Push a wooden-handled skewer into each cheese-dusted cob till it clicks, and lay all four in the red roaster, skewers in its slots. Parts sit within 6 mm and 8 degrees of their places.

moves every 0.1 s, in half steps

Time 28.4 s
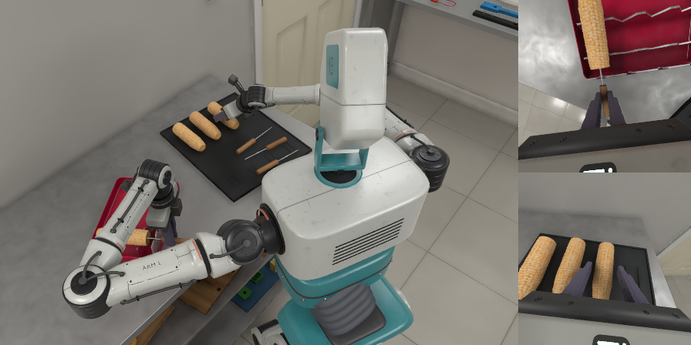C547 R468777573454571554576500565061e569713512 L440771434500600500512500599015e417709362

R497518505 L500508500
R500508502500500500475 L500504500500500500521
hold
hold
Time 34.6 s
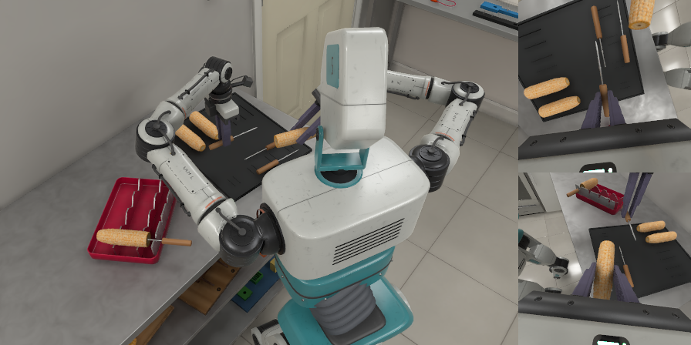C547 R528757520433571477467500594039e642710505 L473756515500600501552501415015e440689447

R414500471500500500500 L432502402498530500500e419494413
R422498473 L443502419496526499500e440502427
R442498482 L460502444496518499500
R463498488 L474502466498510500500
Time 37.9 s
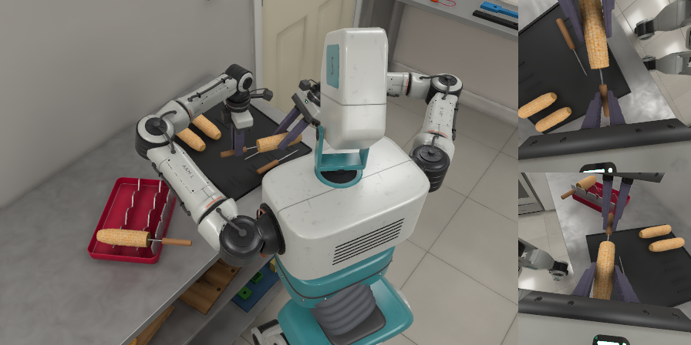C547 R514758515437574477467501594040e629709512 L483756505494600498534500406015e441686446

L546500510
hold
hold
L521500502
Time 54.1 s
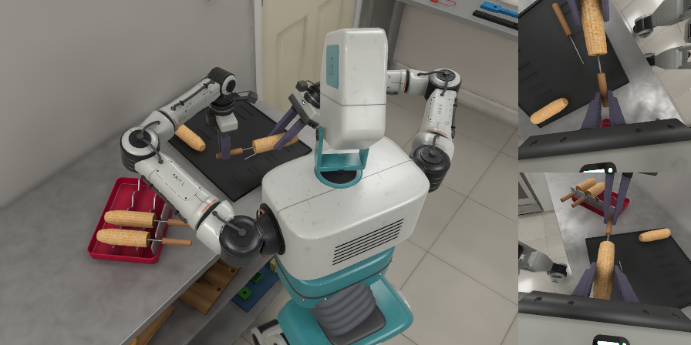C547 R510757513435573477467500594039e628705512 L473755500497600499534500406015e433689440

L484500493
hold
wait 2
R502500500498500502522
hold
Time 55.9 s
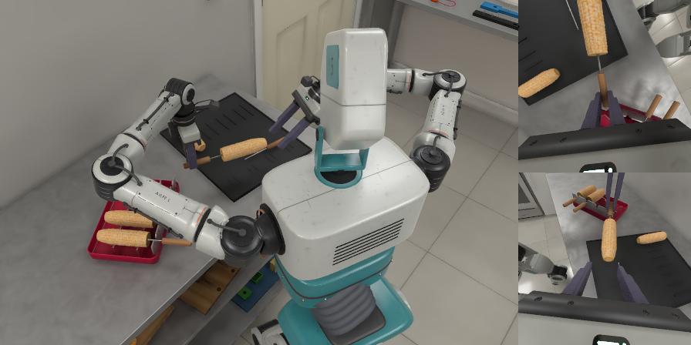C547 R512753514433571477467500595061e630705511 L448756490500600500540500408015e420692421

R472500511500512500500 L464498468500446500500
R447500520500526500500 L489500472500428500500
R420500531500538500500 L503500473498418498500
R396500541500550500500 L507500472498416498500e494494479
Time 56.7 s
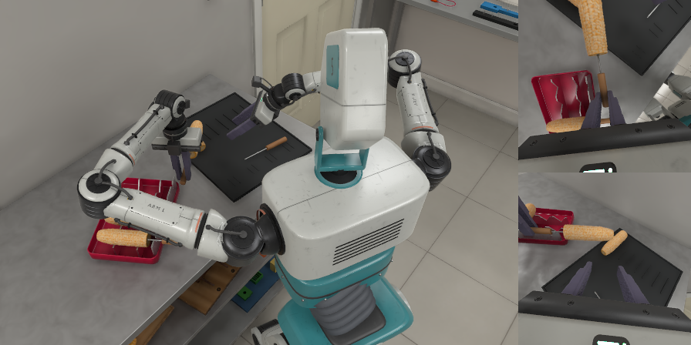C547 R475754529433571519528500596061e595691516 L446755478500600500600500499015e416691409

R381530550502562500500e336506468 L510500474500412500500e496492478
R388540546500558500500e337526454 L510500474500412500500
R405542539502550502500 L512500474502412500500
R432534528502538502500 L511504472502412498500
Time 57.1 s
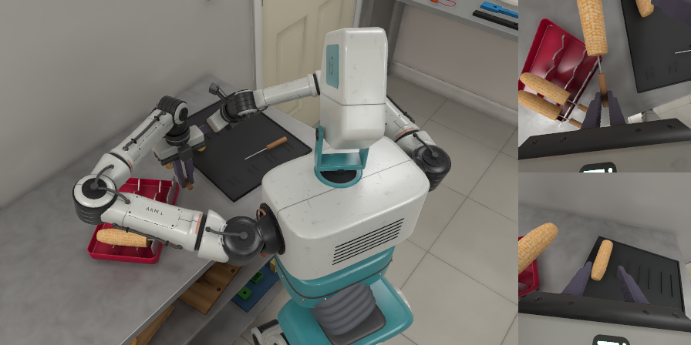C547 R451762538446572545564500577061e561696506 L448756472500600500578500562015e415690404

R456522518502526502500 L509510472500414498500
R479512510502514502500 L510524476500420500500
R495506505 L509534480500432500500e498506486
L505534485500448500500
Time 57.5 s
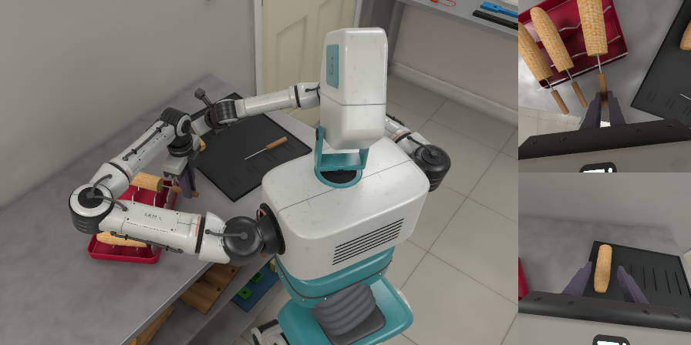C547 R445765541452571552573500568061e551701500 L450761466501600500529500596015e414692400

L504526489500466502500
L501516494500482502500
R500500500
L500500500
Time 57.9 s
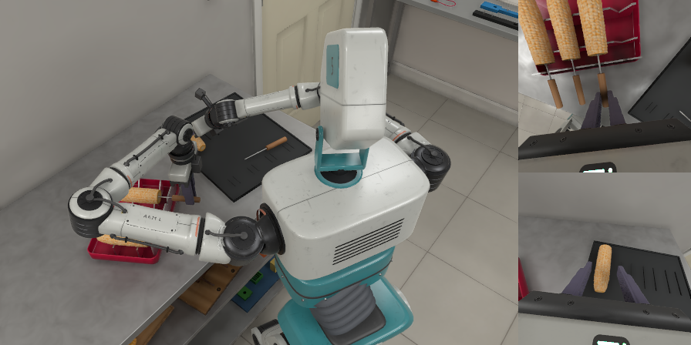C547 R445765541452571552573500568061e551701501 L451765465501600501513499599015e414693399

hold
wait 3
R496512503 L498504500498498502500
R493524505500502500500 L498512500
R488544510 L498524500
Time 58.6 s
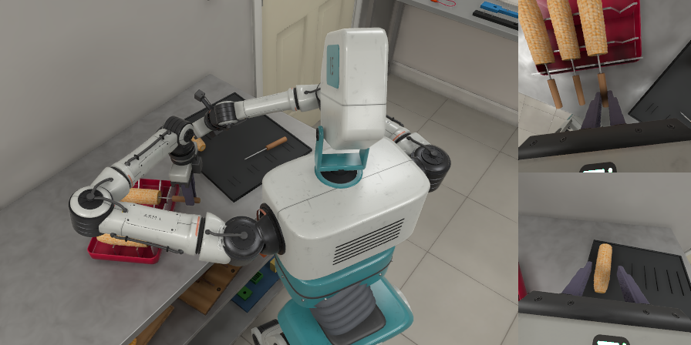C547 R445767541452571552573500568061e550703500 L450765465500600500512500599015e414693400

R484554515 L500530498
R486550513 L500526500
R492534510500500500500 L500516500
R495518505 L500508500
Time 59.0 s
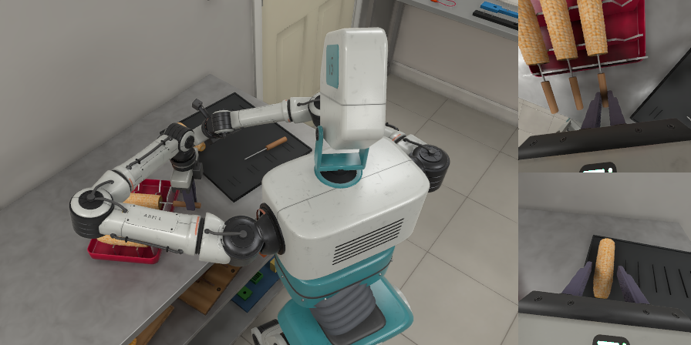C547 R442778544452571552574500568061e546711496 L450771465500600500512500599015e414695400

R498506502500500500474 L500502500500500500521
hold
R500500500
hold
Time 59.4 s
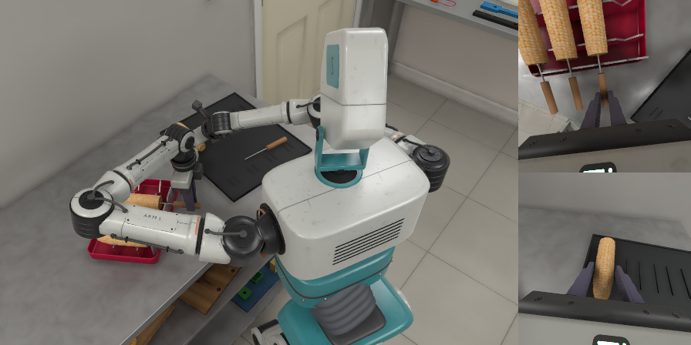C547 R441779544452571552574500568043e545712496 L450772465500600500512500599028e414695400

hold
hold
R500498500
R500490500 L500488500
R500476500 L500474500
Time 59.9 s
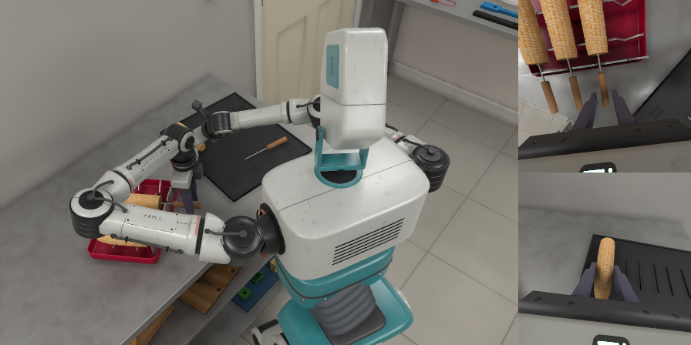C547 R441778544452571552574500568039e545711496 L450771465500600500512500599036e414695400

R500452500 L500460500
R502432500 L500454500
R512422500500496500500 L500466500
R528426497500492500500 L502486500
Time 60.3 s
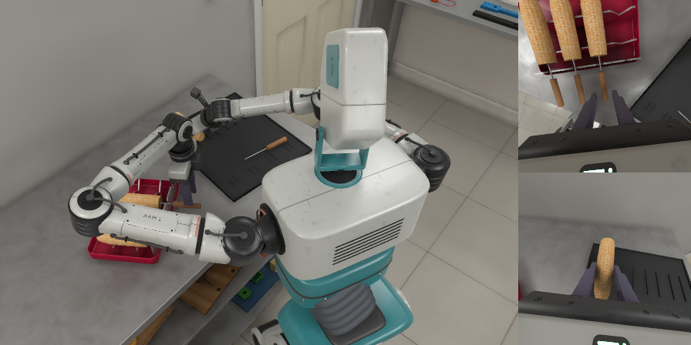C547 R443765544452571552573500568039e548704499 L450762465500600500512500599036e414693399

R552446495500484500500 L505496505500498500500e503490506
R578468492500476500500 L511498514500496500500
R603484488498468500500e635462561 L528500532500490500500
R623496484498462500500e656474553 L546500553500484500500
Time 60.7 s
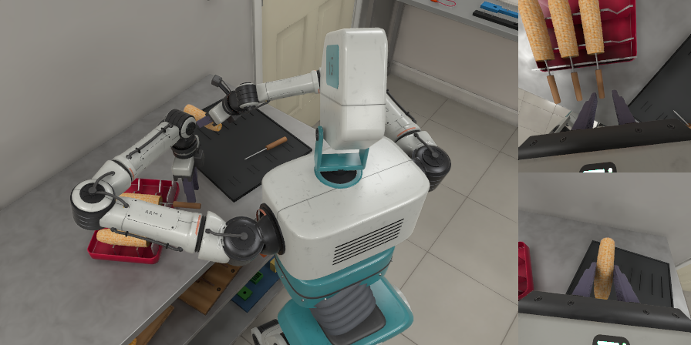C547 R459756542443570543560500580039e571694511 L453762468500600500508500600036e415691404

R631502481498460498500e661488538 L562500574500478502500
R633502480498460498500e660498520 L575500590500474502500
R635502480498460498500e657504502 L585502599500472500500
R635504480500458500500e652516487 L587502602502470500500
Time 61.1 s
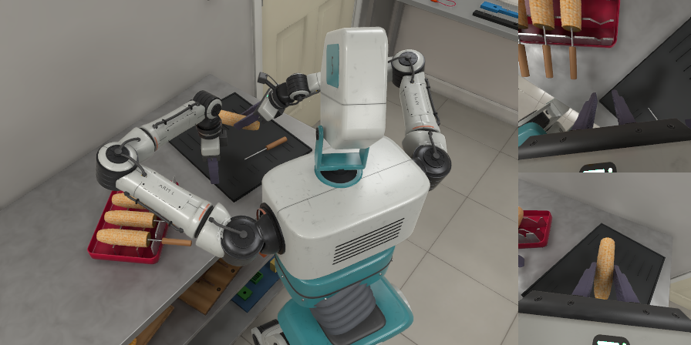C547 R488756538434571524534500594039e606692516 L469762487499600499489501599036e426686428

R633502480500458500500 L588500604502470500500
R635502480498460498500 L586500605502470500500
R635502480498460498500 L586502605502470500500e597506588
R635502480500458500500 L586508605504470499500e606512581
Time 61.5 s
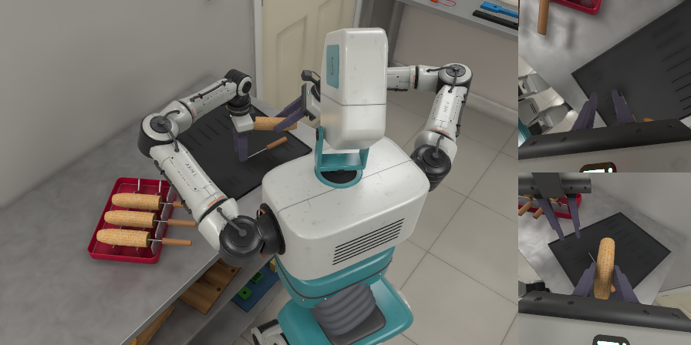C547 R514756534430571506508500600039e636700508 L486762507499600498469501595036e446686450

R635500480500458500500 L583520603504472499500e615526575
R631502483498460500500 L580530597502472500500
R615502485498466500500 L566536584502476500500
R593502487498472500500 L550536566504482501500
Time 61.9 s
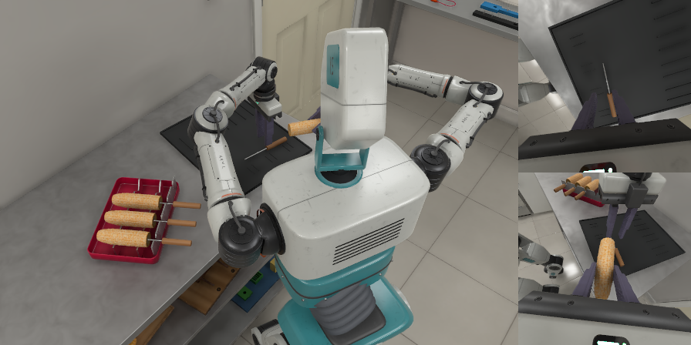C547 R545756530431571483476500597039e652706497 L506768531500600498448502585036e472695465

R561500491500482498500 L530526543504488501500
R536500496500490498500 L514514524
R516502497 L502506510502498500500
hold
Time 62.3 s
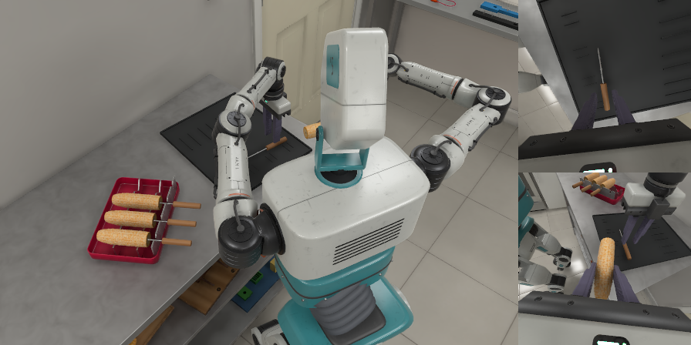C547 R554756529433571477467500594039e655707494 L511772537500600499443500582036e483700467

hold
hold
hold
L500508502
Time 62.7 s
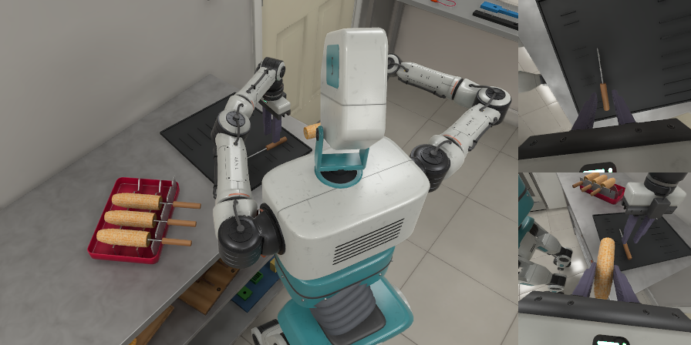C547 R554756529434571477467500594039e655707494 L510772537500600500443500582036e483700467

L500518502
L502532500
L502542500
L500538500
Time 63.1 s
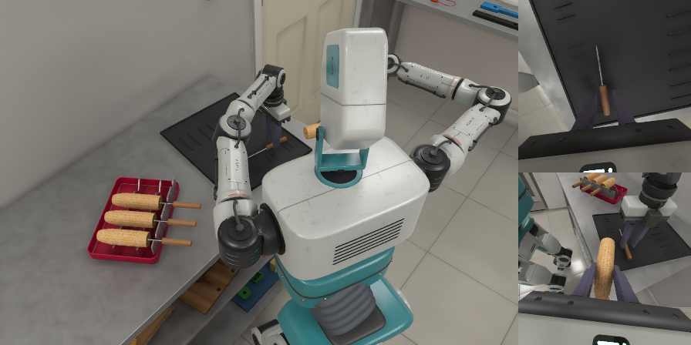C547 R554756529434571477467500595039e655707494 L511779537500600500443500582036e483704468

L500526500
L500512500
L500504500500502500464
hold
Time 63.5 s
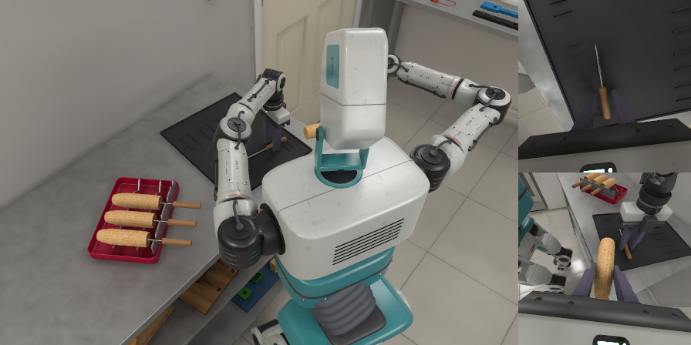C547 R554756529434571477467500595039e655707494 L511782537500600500444500583036e483706468

L500500500
hold
hold
hold
L500498500
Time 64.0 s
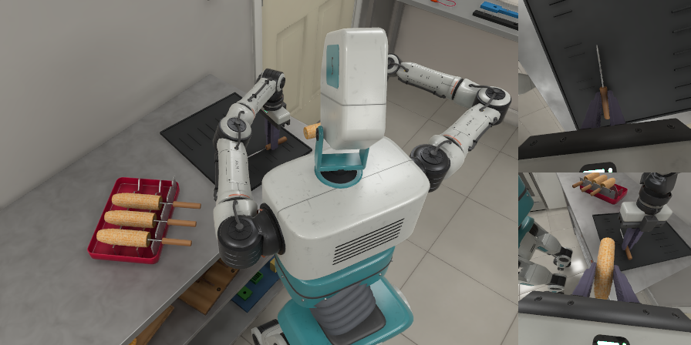C547 R554756529434571477467500595039e655707494 L511782537500600500444500583015e483706468

L500488500
L500472500
L498446498500504500500e495464495
L493422495500512500500
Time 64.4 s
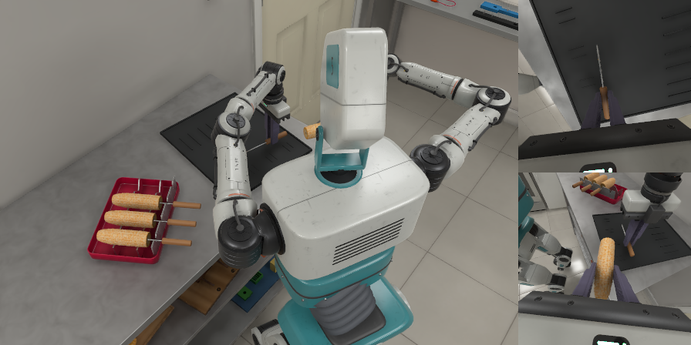C547 R554756529434571477467500595039e655707494 L511775537500600500445500583015e483702467

L486412488500526500500
L478418480500544500500
R496500501 L467438473500564500500
R491500497 L459462467498578500500e439468478
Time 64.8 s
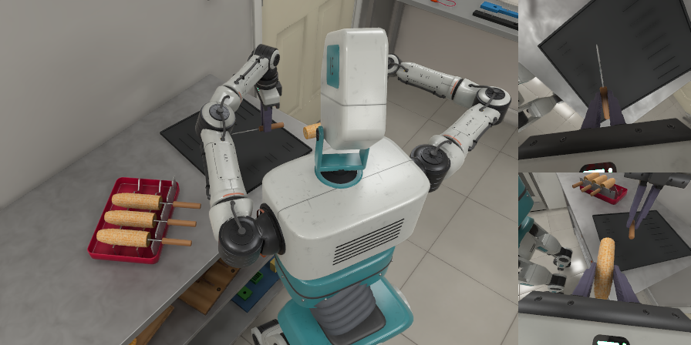C547 R554756529433571477467500595039e655707494 L505757532500600501483499598015e474692464

R476500492 L455482463498584500500e437478479
R457500485 L455496463498586500500e437492479
R433500477 L455500463498588500500e439498476
R415500470 L455502463498588500500e441500474
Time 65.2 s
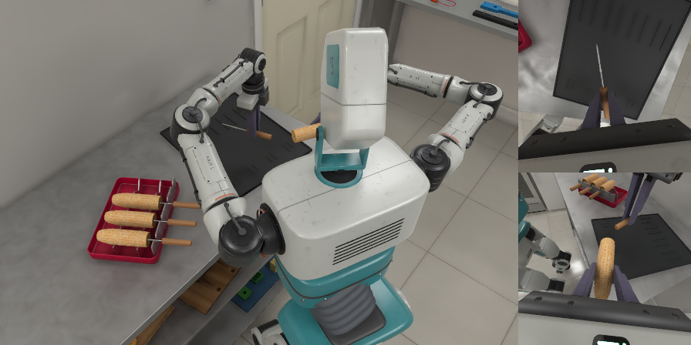C547 R542756525434571477467500594039e651707498 L495756524500600501547500588015e459689459

R402500465500498502500 L455500463498588500500e444502473
R396500464 L455500463498588500500e448504473
R403500467 L455500463498590500500e447506467
R413498469 L454500461498590500500e452504468
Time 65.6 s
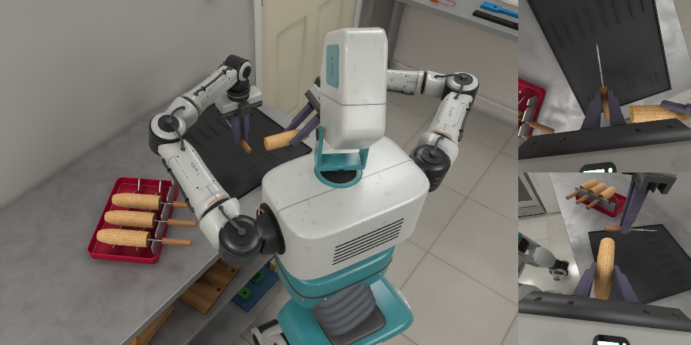C547 R521756517434571476466500594039e638705507 L485756516500600500592500539015e447689452

R433498475 L455500463498588500500
R452500484e462488517 L455498463500588500500
R477500494 L455500463500588500500
R491498497 L455500463498590500500
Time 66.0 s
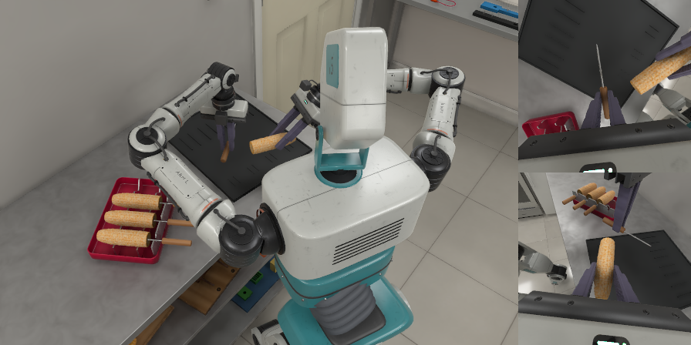C547 R512756514433571476466500594039e629703511 L476756509500600501598500481015e436691444

L457500463498590500500
L457500463500588500500e465506462
L457500465500584500500e469502461
L460500469498578500500
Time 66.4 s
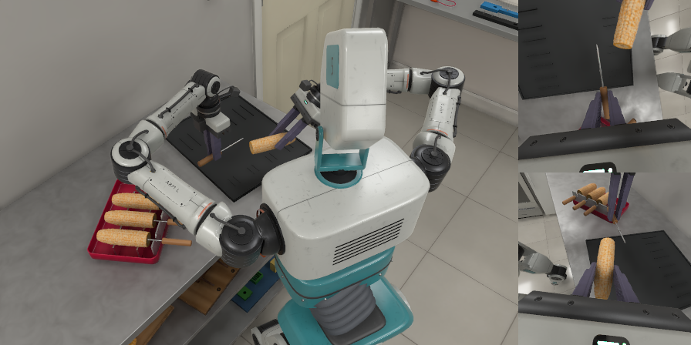C547 R512756514433571476466500594039e629703512 L465756500500600500560500420015e428693435

L469500475498562502500
L478500482500544502500
L488500490500526500500
L495500497
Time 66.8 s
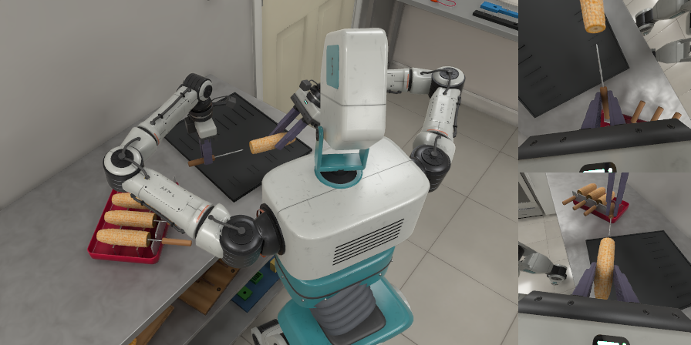C547 R512756514433571476466500594039e629703512 L461756496500600500534500406015e425695431

L498500498500502500500
L500500500500502500500
hold
hold
hold
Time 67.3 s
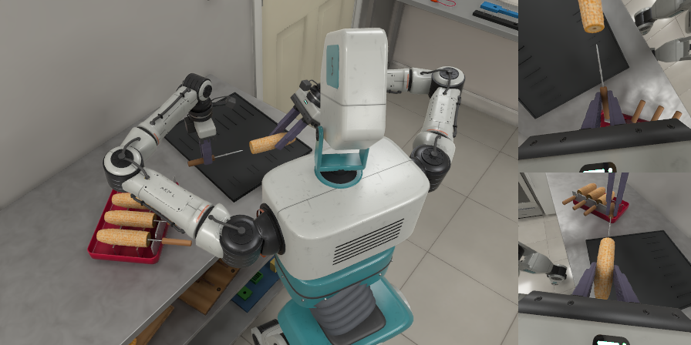C547 R512756514433571476466500594039e629703512 L461756496500600500533500406015e425695431

L506498501
L513498502
L526498508
L537498512
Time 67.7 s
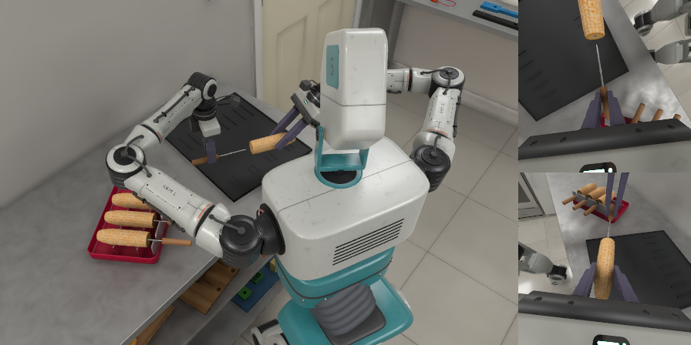C547 R512756514433571476466500594039e629703512 L465756497500600500533500406015e426695432

L548498516e524490530
L554500519e528488534
L554500519
L550500517
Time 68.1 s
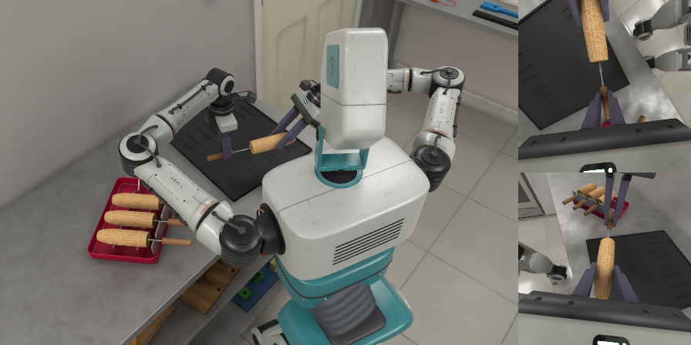C547 R512756514433571476466500594039e629703512 L476756501500600500533500406015e432693440

L548500516
R500500500 L546500516
L546500516
L550498516
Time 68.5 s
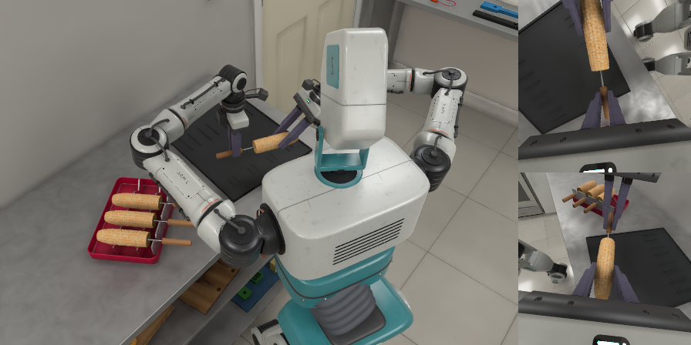C547 R514757516434572477467500594040e631703511 L482756504497600499534500406015e437693445

L549498514
L547496512
L543496511
L541498511
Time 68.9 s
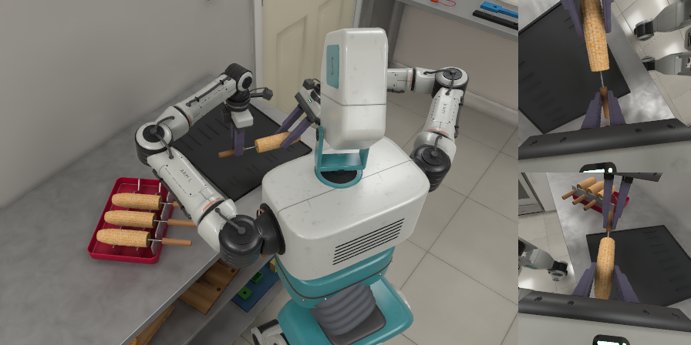C547 R516757516435573477467500594040e631703511 L483756504495600498534500406015e440692447

hold
hold
L543498511
L547498512
L549498514
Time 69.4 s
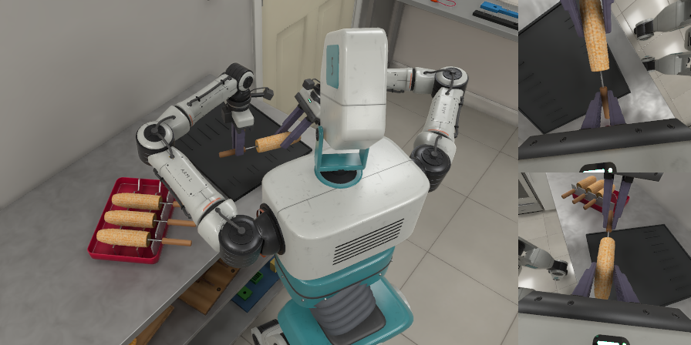C547 R516758516436573477467500594040e631702511 L484756505494600498534500406015e440692448

L551498513
hold
L547498512
hold
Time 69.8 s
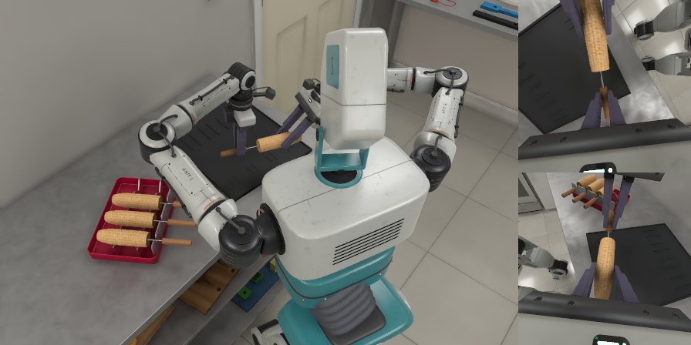C547 R516758516437574477467500594040e631702511 L485756505493600497534500406015e441692449

hold
L525500504
L506498497e474502478
L488500492e469502473
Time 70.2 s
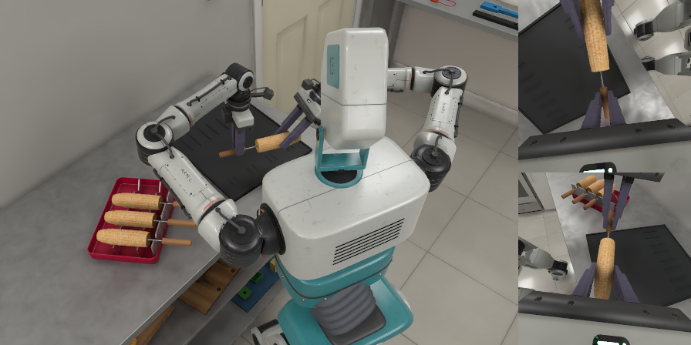C547 R515757516436574477467500594040e630702511 L484756505495600498534500406015e439692447

L482500491
L487500494
hold
hold
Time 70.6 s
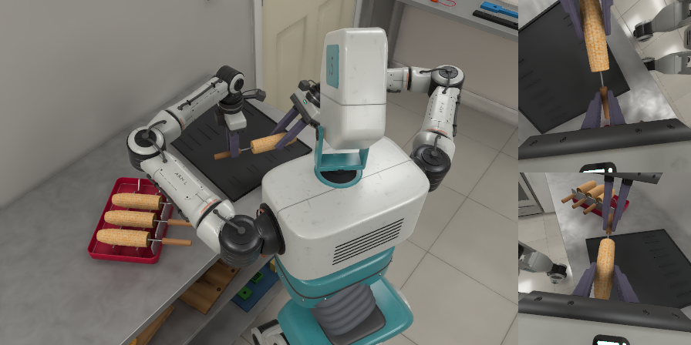C547 R512756514434572477467500594039e629702512 L480756503498600499534500406015e436693444

R500498500497500505500 L500498500503502493500
hold
L500500500
R500500500500500502523
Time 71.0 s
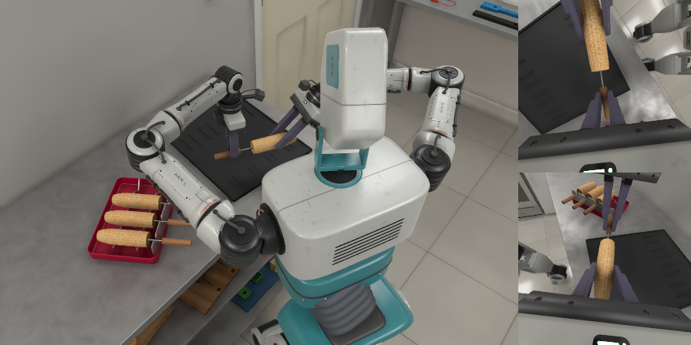C547 R511756514434571477467500594039e629702512 L480756503499600500533500406015e435693443

hold
hold
hold
R502498500 L498500500
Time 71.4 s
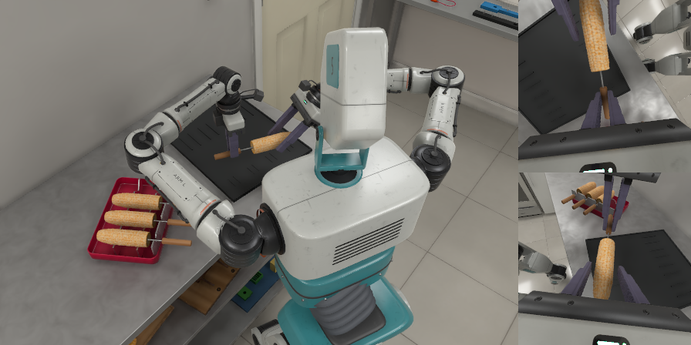C547 R512756514434571477467500594062e629702512 L480756503501600501533500406015e434693443

R511488502 L489500496
R521476506 L474498490500498500500
R539458513 L448498481
R550448517 L422498473
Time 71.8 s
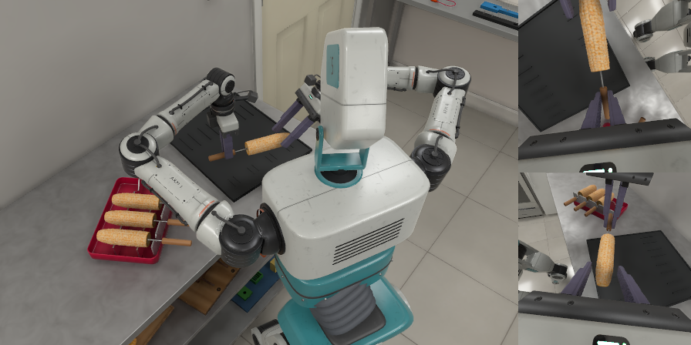C547 R517751516433571477467500594062e633701509 L474756501500600501534500406015e431694439

R543454515 L398500463498496500500e452502433
R528470509 L387500459498488500500
R513486504 L398498461500472500500
R504496501 L416500464500456500500
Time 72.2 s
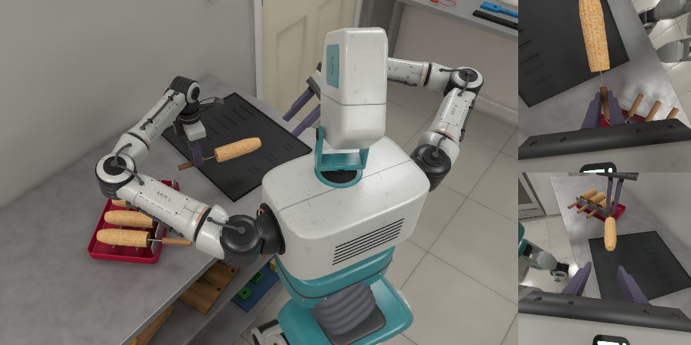C547 R523744518433571477467500594062e638700507 L451756492501600500544500410015e421695424

L444500473498438502500
L468498481498422502500e491494475
L488498488500416500500e495492483
L500498490500414498500e498490490
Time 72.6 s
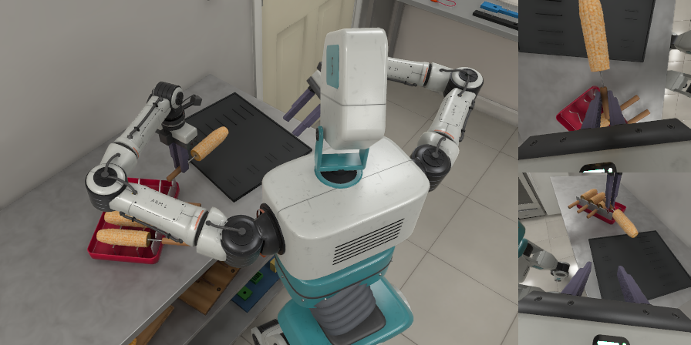C547 R524744518433571477467500594062e638700507 L443756488500600500585500447015e418695417

L503500491500412498500
L505498493500412500500
L504500491500412500500
L503500491500412500500
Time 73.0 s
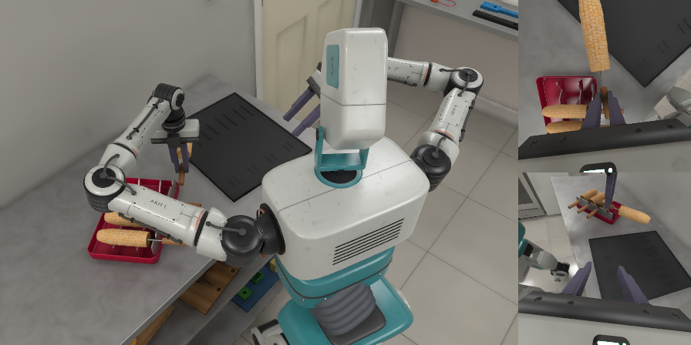C547 R523744518433571477467500594062e638700507 L444756486500600500599500511015e418694415

L503500491500412500500e499492492
L504500491500412500500e498492490
L505502493502412500500e499494492
L503506493502412500500
